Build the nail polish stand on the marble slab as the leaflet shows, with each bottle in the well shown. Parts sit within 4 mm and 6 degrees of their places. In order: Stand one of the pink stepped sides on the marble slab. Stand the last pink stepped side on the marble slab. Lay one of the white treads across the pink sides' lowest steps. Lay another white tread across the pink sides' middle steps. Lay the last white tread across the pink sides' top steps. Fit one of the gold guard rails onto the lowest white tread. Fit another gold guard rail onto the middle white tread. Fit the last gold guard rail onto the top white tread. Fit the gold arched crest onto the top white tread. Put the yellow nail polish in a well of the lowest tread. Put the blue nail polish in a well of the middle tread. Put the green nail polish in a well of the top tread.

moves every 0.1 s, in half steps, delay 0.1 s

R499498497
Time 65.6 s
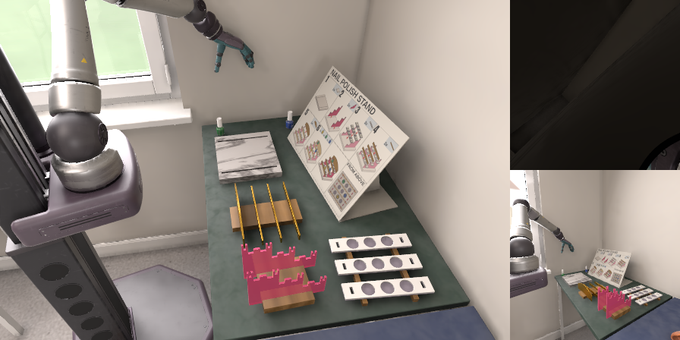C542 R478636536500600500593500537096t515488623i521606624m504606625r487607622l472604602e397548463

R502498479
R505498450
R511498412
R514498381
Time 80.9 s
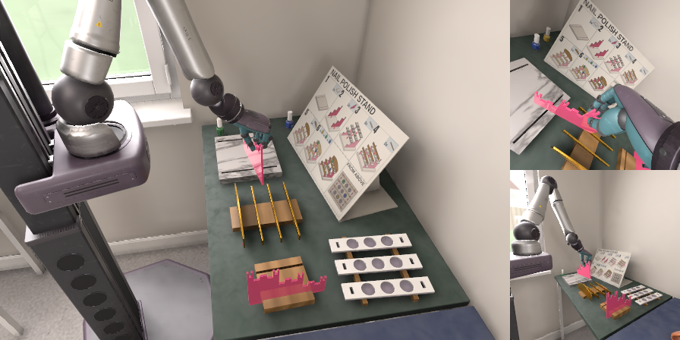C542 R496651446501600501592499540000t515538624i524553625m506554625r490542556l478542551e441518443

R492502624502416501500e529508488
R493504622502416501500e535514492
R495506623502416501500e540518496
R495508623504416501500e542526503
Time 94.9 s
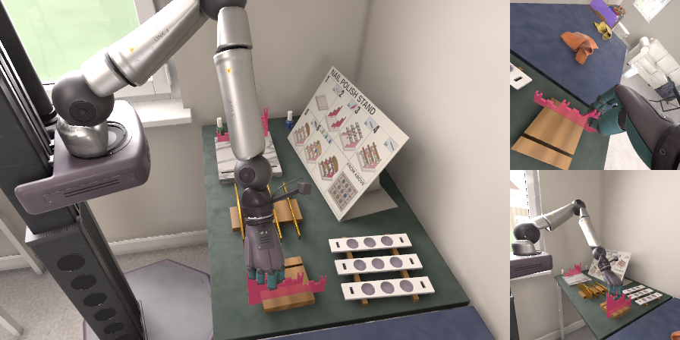C542 R503671351500600500517500401000t515539624i524554625m506554625r490540564l479539558e482550431

Rr500500497l501501498
Rr500500497l500500498
hold
Rt501514495r500501497l500500498
hold
Rr500501498l500501498
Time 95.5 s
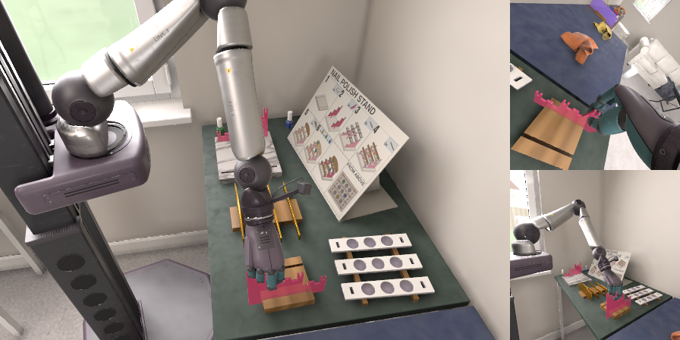C542 R503671351500600500517500401000t515539624i523554626m506554625r490541559l479540554e482550431

R498498499
R498488499m500493497r500501498l500501498
R498474499
R498458499
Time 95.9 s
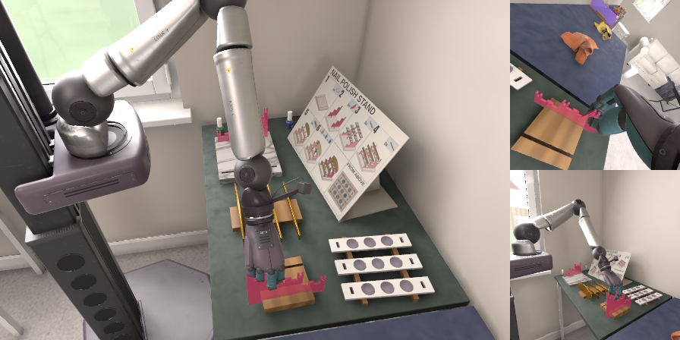C542 R503669351500600500517500401000t515539624i523554626m506554625r490542556l478541551e481549431

R499446504500498500500r499501499l500501500
R498442516500488500500
R497444535500474500500
R494450558500454500500
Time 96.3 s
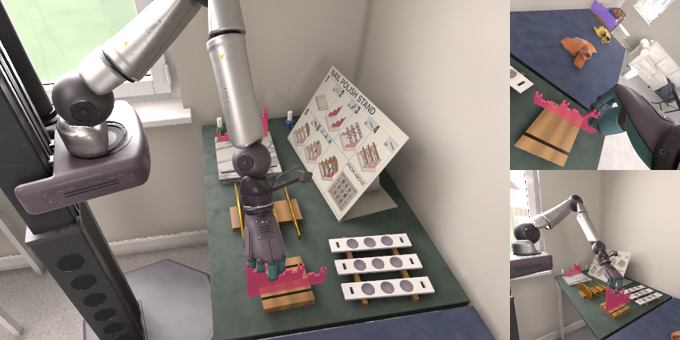C542 R503661353500600500522500402000t515539624i523554626m506554625r490543556l478542551e476542432

R495458578500436500500
R495468590500424500500
R495474599501418498500
R495478601501416498500e444444478
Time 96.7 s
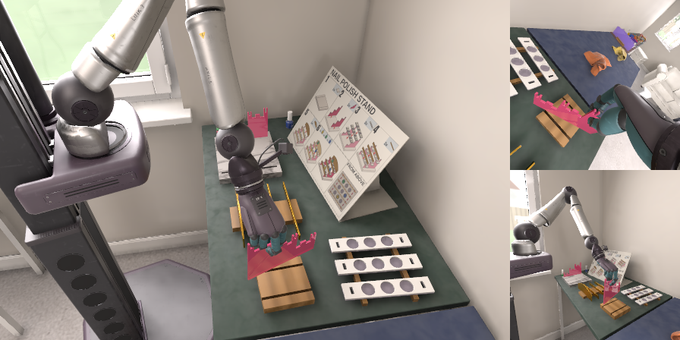C542 R503656364500600500551500414000t515539624i523554626m506554625r489543556l478542551e468533432

R494482603501416498500e449450476
R494484603501416498500
R494488603501416498500
R494488603501416498500
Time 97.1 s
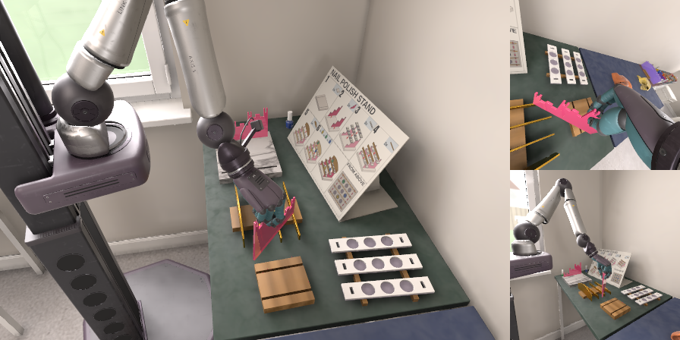C542 R502653382501600499587499450000t515539624i523554626m506554625r489543556l478542551e458523428

R494490603503416499500
R494492603503416499500
R495492601503416499500
R495494601503416499500e489488479
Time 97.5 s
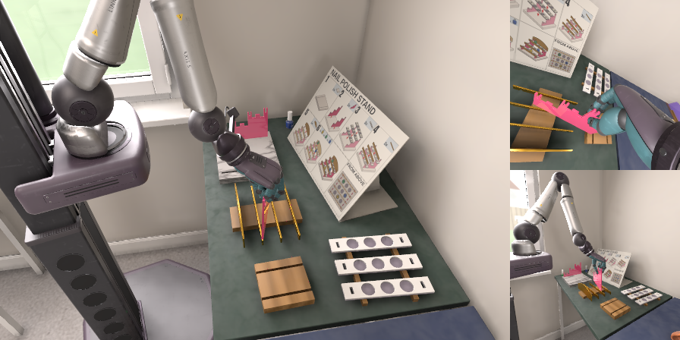C542 R502652399502600500600498494000t515539624i523554626m506554625r489543556l478542551e454519423

R495496601502416501500
R495498601502418501500
R495498601500418500500
R495498601503416499500
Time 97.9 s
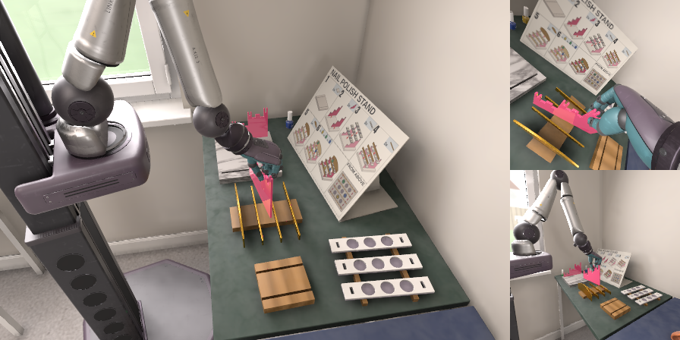C542 R501651413501600501594499534000t515539624i523554626m506554625r489543556l478542551e453518421

R497500602503416499500
R495502601502416501500
R495504601502418501500
R495504601502416501500
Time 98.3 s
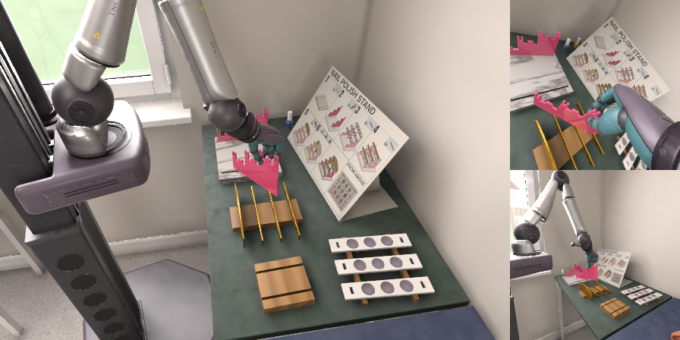C542 R501652430501600502570498572000t515539624i523554626m506554625r489543556l478542551e454519421

R495506601502416501500
R495510601502416501500
R493514600502418501500
R494518598502418501500
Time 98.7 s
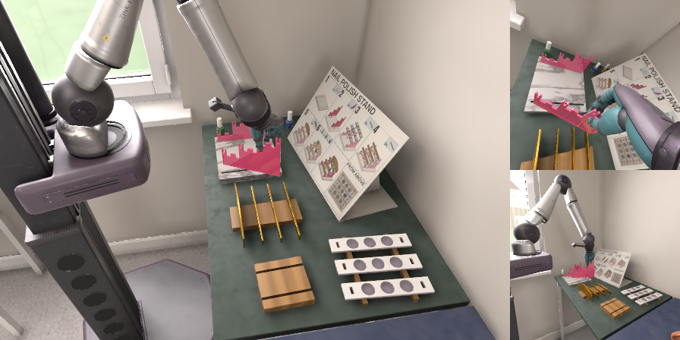C542 R500653446499600502530498595000t515539624i523554626m506554625r489543556l478542551e458522425

R495522595502422501500
R495528580500440500500
R495532562500462500500
R495526539t501513495i499493497m499493496
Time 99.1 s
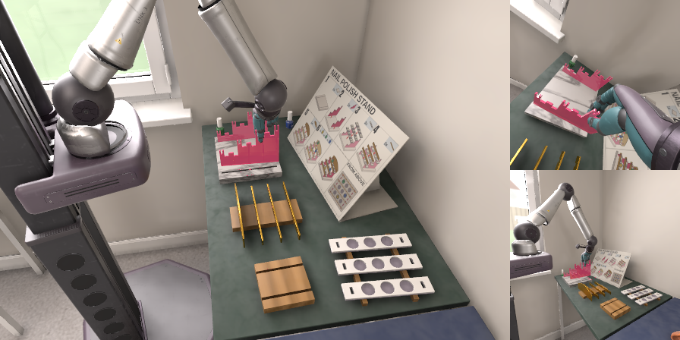C542 R499658462498600502489498599000t515539624i523554626m506554625r489543556l478542551e464530434

R498516521
hold
hold
hold
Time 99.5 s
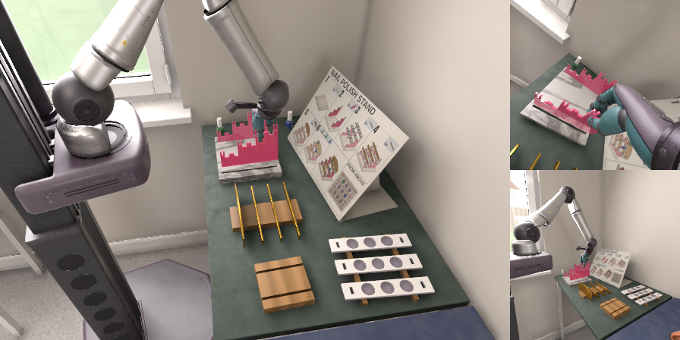C542 R499660464498600502487498599000t515538624i524553625m506554625r489543556l478542551e466532435

hold
hold
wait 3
R499508497500498504500
R499516497501498509500
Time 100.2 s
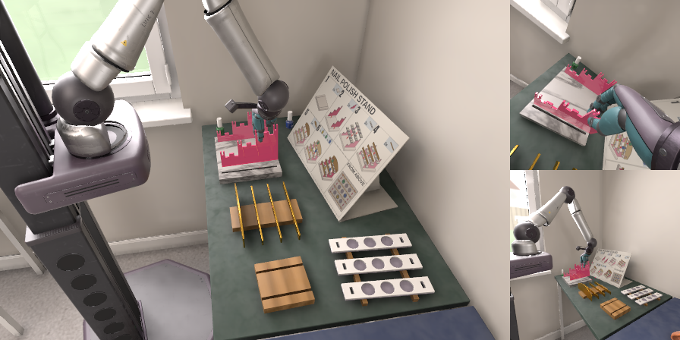C542 R499660464498600502487498599000t515538624i524553625m506554625r489543556l478542551e466532435

R501522496500498511500
R501524496500500511500
R501520496
R499518497
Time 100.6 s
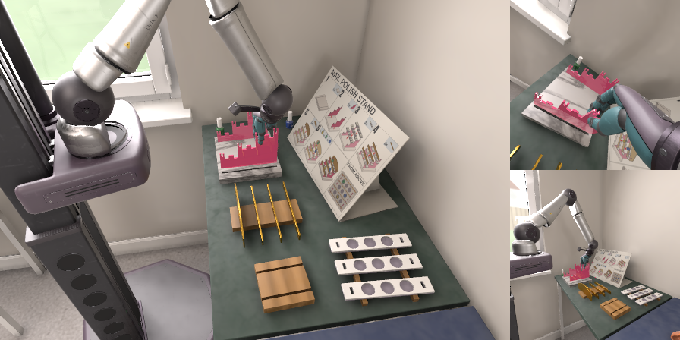C542 R499663464492600502486497599000t515538624i524553625m506554625r489543556l478542551e469536436

R499514497
R498514499
R499512497
R501510498
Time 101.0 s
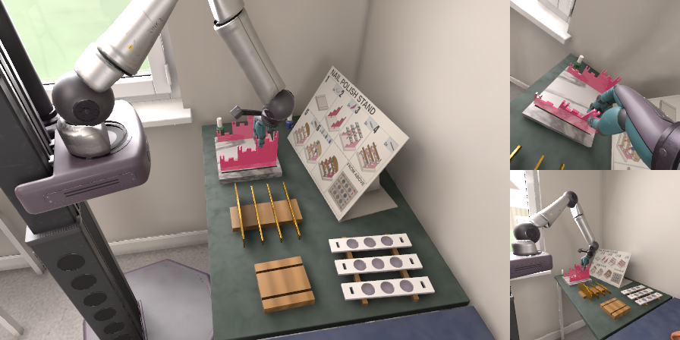C542 R499666464491600502486497599000t515538624i524553625m506554625r489543556l478542551e471537436

R503506499
R504502500
hold
R503498499
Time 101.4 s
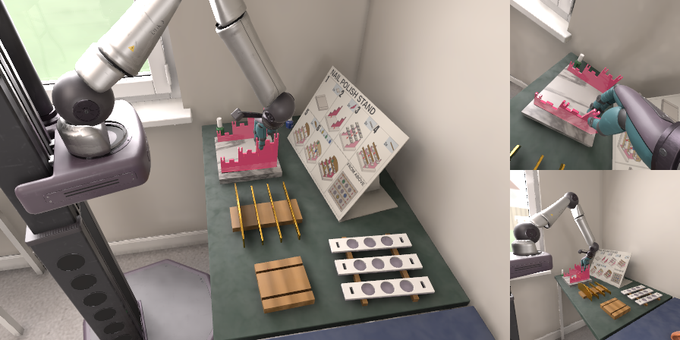C542 R500667464491600502486497599000t515538624i524553625m506554625r489543556l478542551e472539437

R499500497501500498500
R494502498500500496500
R491504496501500492500
R491506496501500492500
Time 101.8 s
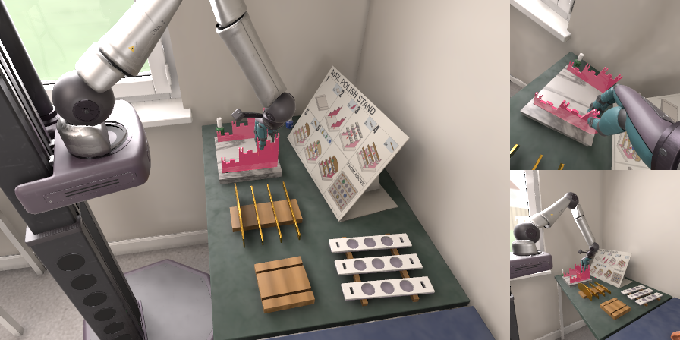C542 R500668464493600502486497599000t515538624i524553625m506554625r489543556l478542551e472539436

R493508497
R494510498
R496512499501500498500
R496512499
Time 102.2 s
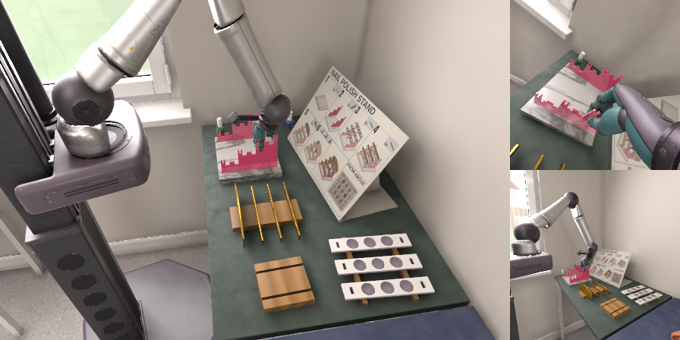C542 R499669464496600502486497599000t515538624i524553625m506554625r489543556l478542551e472539436

hold
hold
hold
hold
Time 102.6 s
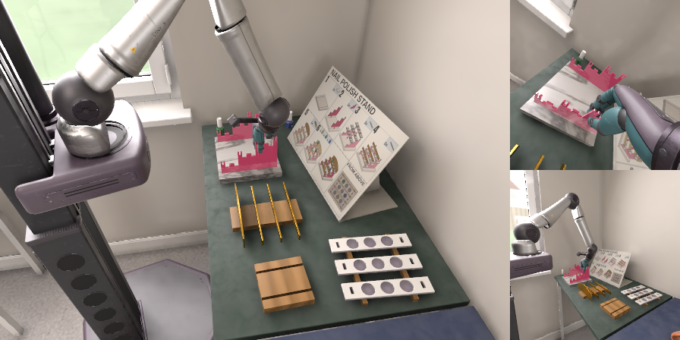C542 R499671464496600503486497599001t515538624i524554625m506554625r489543556l478542551e473540436

R498500499t500510497i499495498m500495498
Rt500503499i500498499m500498499
Rt500499500i500501500m500501500
Rt500497500i500503500m500503500
R499500497t500495500i500505500m500505500
Rt500491500i500510500m500509500r500500503l501498503
Rt500494500i500508500r500499503l500499503
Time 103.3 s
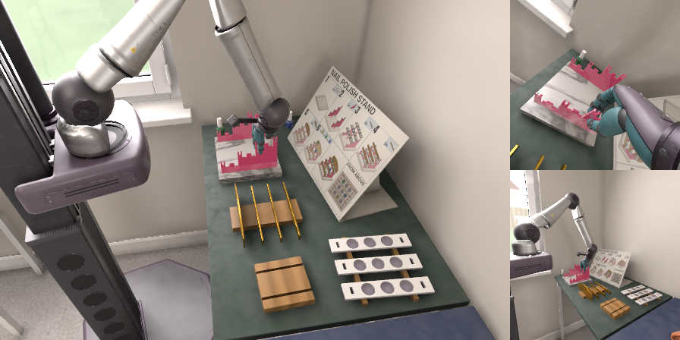C542 R499671464496600503486497599012t515532624i524560625m506560625r489542556l478541552e473540436

Rr500498506l500499504
Rr500499503
hold
Rr500500502l501498503
hold
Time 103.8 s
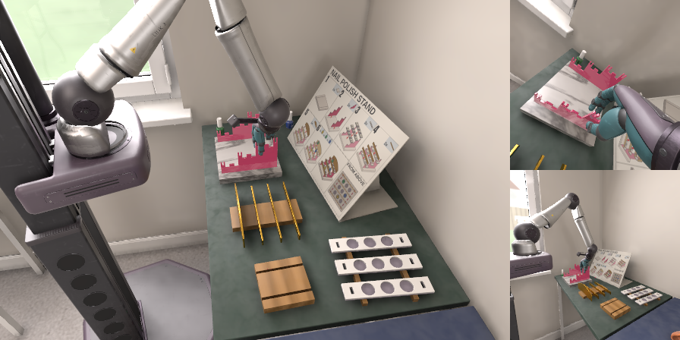C542 R499671464496600503486497599020t515529624i524565625m506564625r490541562l478540556e473540436

Rr500500502l501499503
Rr500500502
Rr500500502
R498496499
R498482499r500500501
R499462497
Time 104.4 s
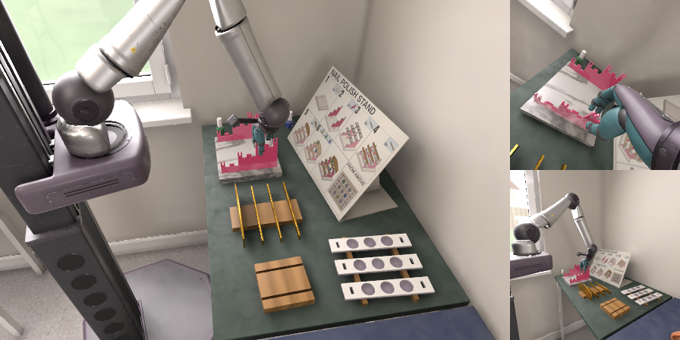C542 R499671464496600503486497599020t515529624i524565625m506564625r490541565l479539559e473540436

R499438497
R500422496500502500500t500494500i500506500m500507500
R505422483500512500500t500486500i500515500m500515500
R511430466500528500500
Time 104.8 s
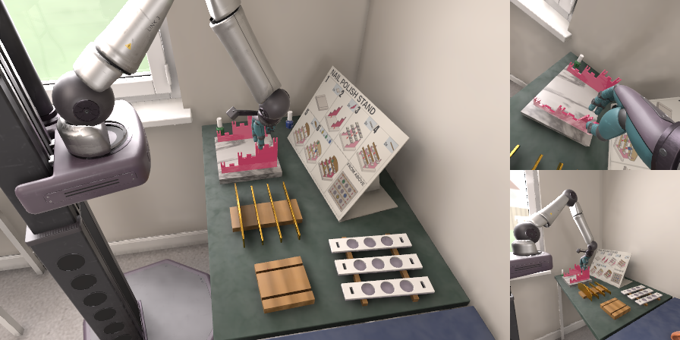C542 R499661464496600503487497599028t514525624i524568625m506568625r490541566l479539559e466532435

R523448442500548500500
R533464423500566500500
R540482410500578500500
R544494405500584500500
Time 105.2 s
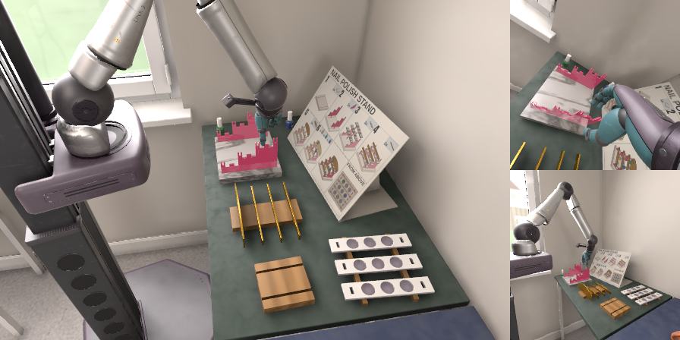C542 R503653456497600503513497599049t514515624i524579625m506579625r490541566l479539559e461526429

R545502402498586499500
R545506402498586499500
R547510402497586501500
R548514405497586501500
